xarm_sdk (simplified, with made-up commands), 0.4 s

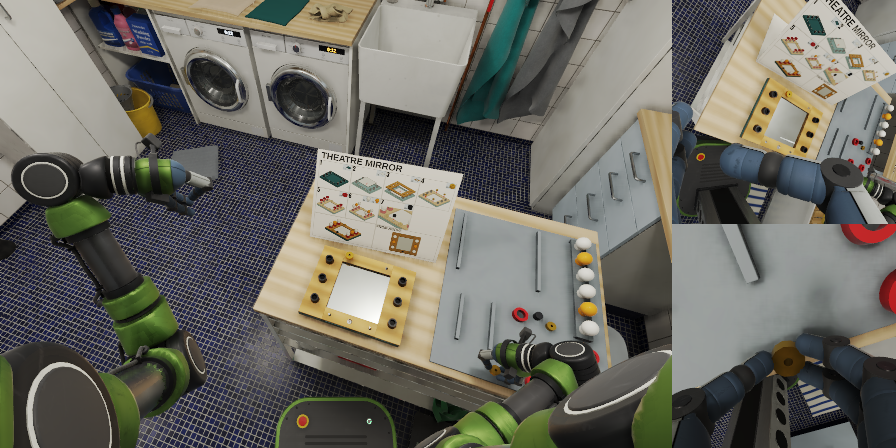R 246 -407 54, -3 -1 -100, -54 -84 3, 15, tips 0 -15 145, 12 17 146, -12 16 146. L 496 239 460, 36 -46 -81, 5 -86 51, 30, tips 0 -27 116, 12 -74 147, -12 -73 147. Base. Head 0 57. Camera 102 0 967, 54 0 -84, 0 -100 0
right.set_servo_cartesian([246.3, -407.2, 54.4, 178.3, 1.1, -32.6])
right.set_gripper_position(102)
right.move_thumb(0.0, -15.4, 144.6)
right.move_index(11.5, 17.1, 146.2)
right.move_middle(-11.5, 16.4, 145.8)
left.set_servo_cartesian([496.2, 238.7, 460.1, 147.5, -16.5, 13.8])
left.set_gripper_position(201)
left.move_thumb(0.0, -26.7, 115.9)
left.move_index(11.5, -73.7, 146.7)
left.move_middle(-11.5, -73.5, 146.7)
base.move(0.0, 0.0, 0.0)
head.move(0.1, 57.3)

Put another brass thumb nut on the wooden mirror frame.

right.set_servo_cartesian([280.7, -308.2, 79.4, 178.2, 11.8, -32.9])
right.set_gripper_position(2)
right.move_thumb(0.0, -5.9, 140.8)
right.move_index(11.5, 9.8, 143.5)
right.move_middle(-11.5, 9.3, 143.2)
left.set_servo_cartesian([496.1, 239.4, 460.0, 147.5, -16.5, 13.8])
left.move_thumb(0.0, -26.9, 115.7)
left.move_index(11.5, -73.8, 146.6)
left.move_middle(-11.5, -73.1, 146.6)
base.move(0.0, 0.1, 0.0)
